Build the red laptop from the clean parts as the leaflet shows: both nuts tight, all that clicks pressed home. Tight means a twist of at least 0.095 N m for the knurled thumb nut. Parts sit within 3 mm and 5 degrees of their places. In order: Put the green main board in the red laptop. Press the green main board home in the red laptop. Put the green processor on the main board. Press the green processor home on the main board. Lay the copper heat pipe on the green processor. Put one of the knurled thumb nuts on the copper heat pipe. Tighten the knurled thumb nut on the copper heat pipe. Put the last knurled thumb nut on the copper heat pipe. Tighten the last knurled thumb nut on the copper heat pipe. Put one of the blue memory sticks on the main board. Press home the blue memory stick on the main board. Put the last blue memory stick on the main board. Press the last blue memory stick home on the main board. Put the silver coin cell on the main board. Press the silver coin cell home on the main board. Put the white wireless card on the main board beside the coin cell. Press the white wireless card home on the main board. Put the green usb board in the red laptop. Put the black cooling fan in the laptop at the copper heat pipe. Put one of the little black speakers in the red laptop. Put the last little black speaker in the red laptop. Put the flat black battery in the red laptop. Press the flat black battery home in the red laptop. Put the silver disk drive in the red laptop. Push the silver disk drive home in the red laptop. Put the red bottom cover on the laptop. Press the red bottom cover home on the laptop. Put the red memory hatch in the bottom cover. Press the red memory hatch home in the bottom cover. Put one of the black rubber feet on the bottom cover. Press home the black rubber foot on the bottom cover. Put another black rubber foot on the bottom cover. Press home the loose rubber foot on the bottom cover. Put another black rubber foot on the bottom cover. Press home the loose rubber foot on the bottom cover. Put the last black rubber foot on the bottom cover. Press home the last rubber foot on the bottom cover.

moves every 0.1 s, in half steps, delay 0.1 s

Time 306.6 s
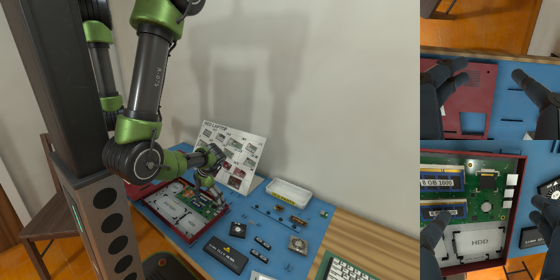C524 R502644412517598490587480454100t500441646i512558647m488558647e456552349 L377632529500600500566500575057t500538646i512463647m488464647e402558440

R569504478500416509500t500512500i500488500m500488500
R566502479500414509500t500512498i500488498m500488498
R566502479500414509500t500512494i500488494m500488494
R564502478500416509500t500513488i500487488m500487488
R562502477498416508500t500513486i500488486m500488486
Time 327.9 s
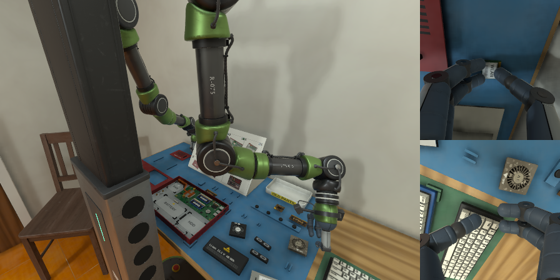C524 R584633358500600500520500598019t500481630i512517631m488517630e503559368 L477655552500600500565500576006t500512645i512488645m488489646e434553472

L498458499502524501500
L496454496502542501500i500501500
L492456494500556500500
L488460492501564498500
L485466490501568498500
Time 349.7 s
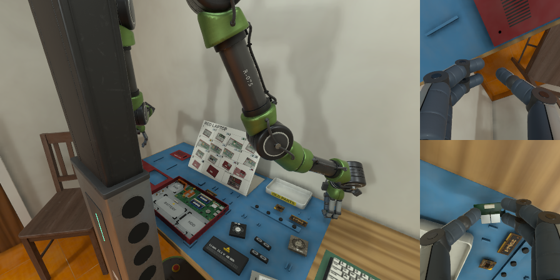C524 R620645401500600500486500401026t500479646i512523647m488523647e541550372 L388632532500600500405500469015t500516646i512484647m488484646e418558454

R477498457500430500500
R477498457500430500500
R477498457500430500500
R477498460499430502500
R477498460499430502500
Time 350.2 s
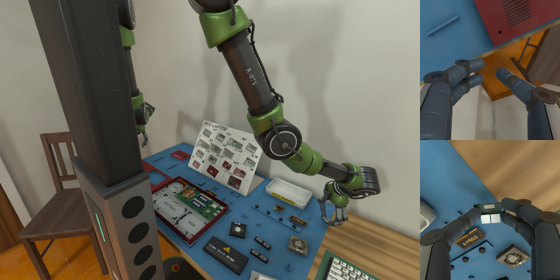C524 R615645392500600501536500407026t500479646i512523647m488523647e546548370 L388632532500600500405500469015t500516646i512484647m488484646e418558454

R478498463499430502500
R478498463500430500500
R478498463500430500500
R478498463500430500500
R478496463499430502500
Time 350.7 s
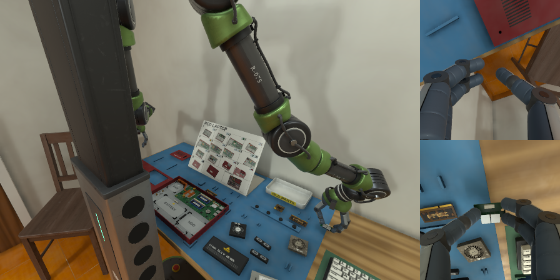C524 R611645385500600500576500435026t500479646i512523647m488523647e550546369 L388632532500600500405500469015t500516646i512484647m488484646e418558454

R477498464499430502500
R475498465499430502500
R473498469500430500500
R469498472500430500500
R468498475500430500500
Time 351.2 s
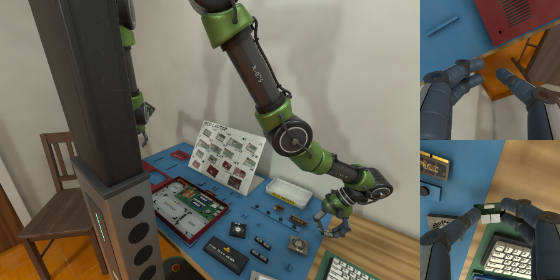C524 R607645377500600500598500479026t500479646i512523647m488523647e548547370 L388632532500600500405500469015t500516646i512484647m488484646e418558454

R465496481499430502500
R462498486499430502500
R462498490498430499500
R461498494498430499500
R459498498500430500500
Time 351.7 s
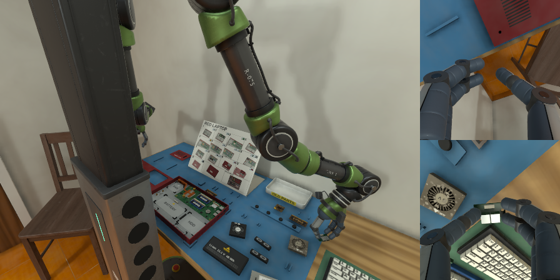C524 R599645374500600500594500533026t500479646i512523647m488523647e538552371 L388632532500600500405500469015t500516646i512484647m488484646e418558454

R461498503500430500500
R461498507500430500500
R462498510500430500500
R462498510500430500500
R462498513500430500500
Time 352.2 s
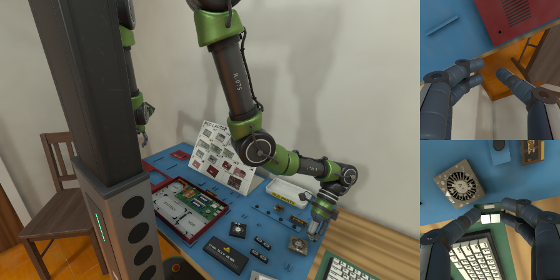C524 R591645376500600500567500574026t500479646i512523647m488523647e525556372 L388633532500600500405500469015t500516646i512484647m488484646e418558454

R462498515498430499500
R462498515498430499500
R462498515500430500500
R461498516500430500500
R459498515500430500500
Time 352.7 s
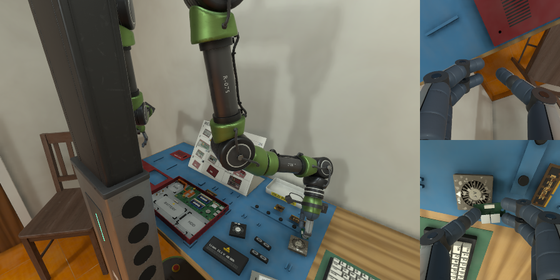C524 R584644379500600499523501597026t500479646i512523647m488523647e511558371 L387633532500600500405500469015t500516646i512484647m488484646e418558454

R458500517500430500500
R456500516500430500500
R453498519500432500500
R437498524501436498500
R419498534501442498500
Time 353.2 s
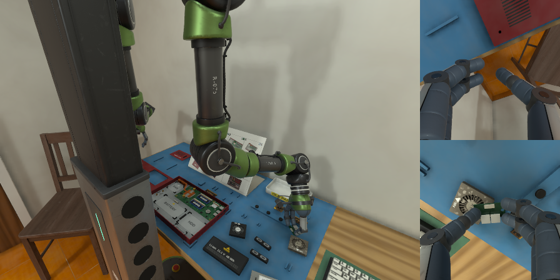C524 R576644383500600499479501598026t500479646i512523647m488523647e497559365 L387633532500600500405500469015t500516646i512484647m488484646e418558454

R396498543502446501500
R381498551502450501500
R371498554502448501500
R368498555502444501500
R369500553502440501500
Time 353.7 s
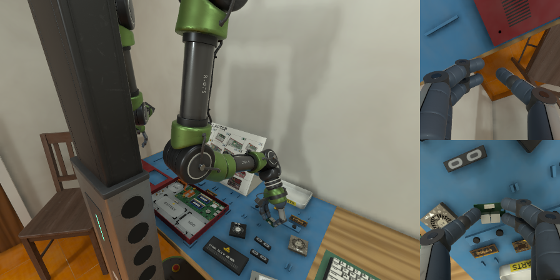C524 R554644393501600499443501582026t500479646i512523647m488523647e485556350 L387633532500600500405500469015t500516646i512484647m488484646e418558455

R374500552502436501500
R382500549502432501500
R388500545501430503500
R394500543501430503500
R397500541501430503500
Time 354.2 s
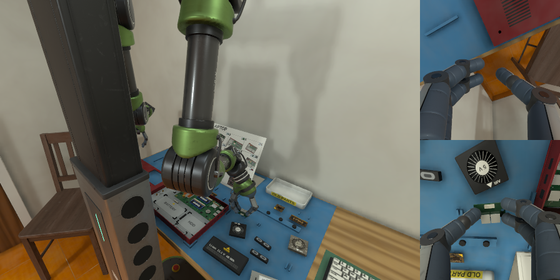C524 R529644403501600499412502548026t500479646i512523647m488523647e496553335 L387633532500600500405500469015t500516646i512484647m488484646e418558455

R399500542501430503500
R399500542501430503500
R396500544501430503500
R390500546501430503500
R384500550501432503500
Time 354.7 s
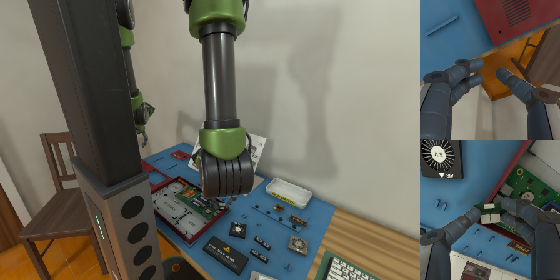C524 R509644412501600500400501500026t500479646i512523647m488523647e512553337 L387633532500600500405500469015t500516646i512484647m488484646e418558454

R376500553501432503500
R371502554501436503500
R365502556501440503500
R363502557499446502500
R363500557500452500500
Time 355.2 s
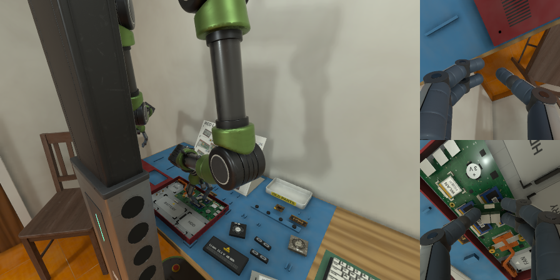C524 R480644424501600500412501452026t500479646i512523647m488523647e514557352 L387633532500600500405500469015t500516646i512484647m488484646e418558454

R365500556500458500500
R365500556501464503500
R365502556501468503500
R366502554501472503500
R377506551500478500500
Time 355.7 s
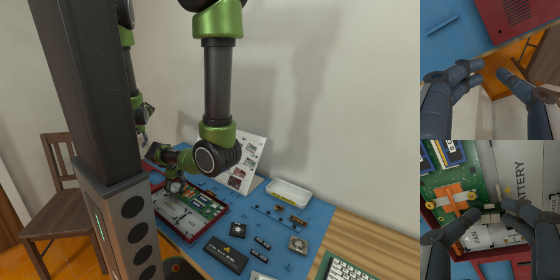C524 R453645436501600501428501431026t500479646i512523647m488523647e500559370 L387633532500600500405500469015t500516646i512484647m488484646e418558454

R394508543500484500500
R428506529499490502500
hold
hold
hold
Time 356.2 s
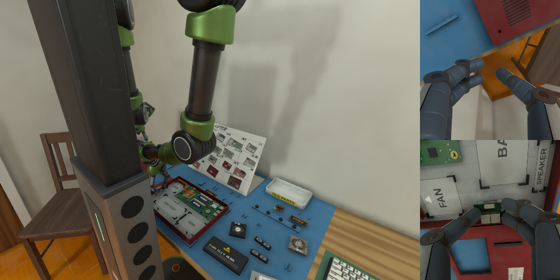C524 R438646442500600500433500426026t500479646i512523647m488523647e489557378 L387633533500600500405500469015t500516646i512484647m488484646e418558454

hold
hold
R496508500
R493516501500498500500
hold
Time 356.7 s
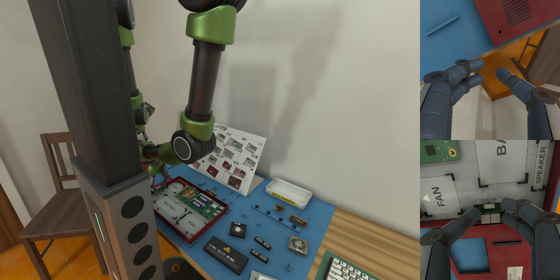C524 R438647443500600500433500426026t500479646i512523647m488523647e488557379 L387633532500600500405500469015t500516646i512484647m488484646e418558454

hold
hold
hold
R503502499
R504506502
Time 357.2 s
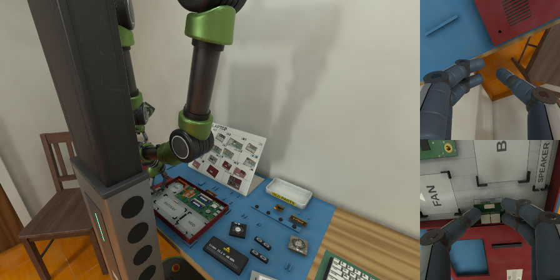C524 R438648443500600500434500425026t500479646i512523647m488523647e487557379 L387633532500600500405500469015t500516646i512484647m488484646e418558454

R502508501
R500510500
R501512498
R501512498
hold
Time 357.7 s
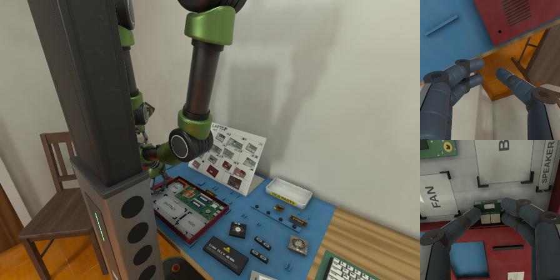C524 R438650443500600500434500425026t500479646i512523647m488523647e486557380 L387633532500600500405500469015t500516646i512484647m488484646e418558454

R501506498
hold
hold
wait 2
Rt500506498i500495498m500494498
Rt500499499i500499499m500499499
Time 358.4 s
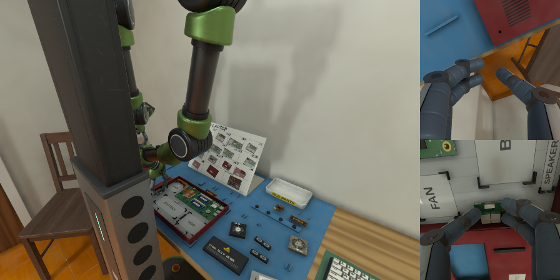C524 R438651443500600500434500425026t500479645i512523647m488523647e486557381 L387633532500600500405500469015t500516646i512484647m488484646e418558454

Rt500495500i500502500m500502500
Rt500494501
Rt500494501m500503500
Rt500495501
R501494498t500498500m500501500
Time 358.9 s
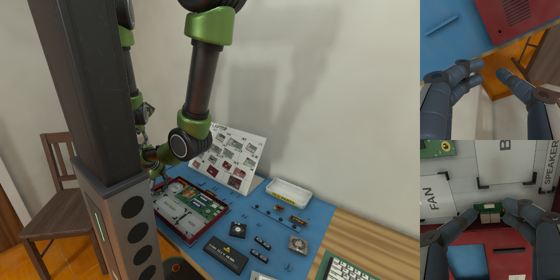C524 R438651443500600500434500425035t500473646i512525647m488525647e486557381 L387633532500600500405500469015t500516646i512484647m488484646e418558454

R502488496t500501500
R500478496
R499472497
R499476497
hold
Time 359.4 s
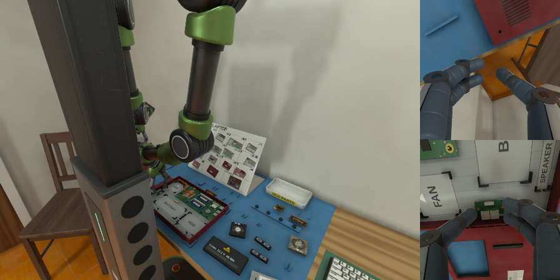C524 R438647443500600500434500425034t500474646i512525647m488526647e487557379 L387633532500600500405500469015t500516646i512484647m488484646e418558454

R501494498
hold
hold
R511486492500502500500t500492500i500509500m500508500
R527474482500506500500t500490500i500510500m500509500
R556472463500518500500m500508500
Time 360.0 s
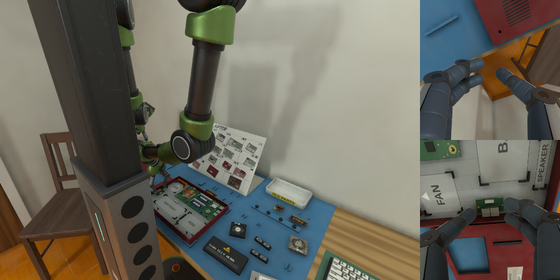C524 R439645442500600500433500426045t500468646i512531647m488531647e490558378 L387633532500600500405500469015t500516646i512484647m488484646e418558454

R584480448502532501500
R606490434500546500500i500502500
R616496428500556500500
R619498427501566498500
R620498428501572498500
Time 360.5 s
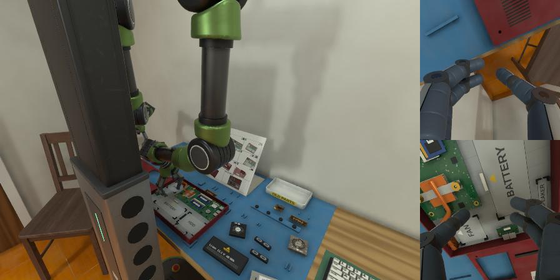C524 R462643429499600500411500455053t500464646i512535647m488534647e504559365 L387633532500600500405500469015t500516646i512484647m488484646e418558454

R618498429501578498500
R616500428499580497500
R610500431498582499500
R603500435498584499500
R596500440500584500500
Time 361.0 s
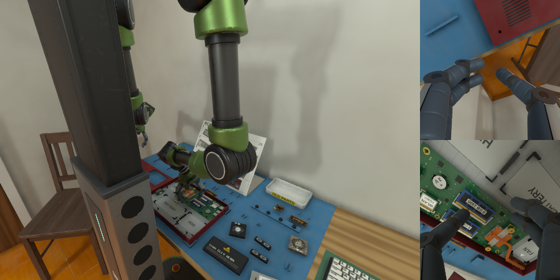C524 R485643415500600500401500511053t500464646i512535647m488534647e513557352 L387633532500600500405500469015t500516646i512484647m488484646e418558455

R591500442501584498500
R585500446499584497500
R579498448499584497500
R575500452498584499500
R571500455500584500500
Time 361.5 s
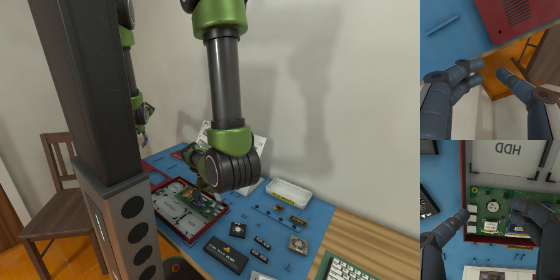C524 R501643406500600500420500560053t500464646i512535647m488534647e511555340 L387633532500600500405500469015t500516646i512484647m488484646e418558455

R568500458500584500500
R566500457499584497500
R565500459499584497500
R562500459499584497500
R564500460500586500500
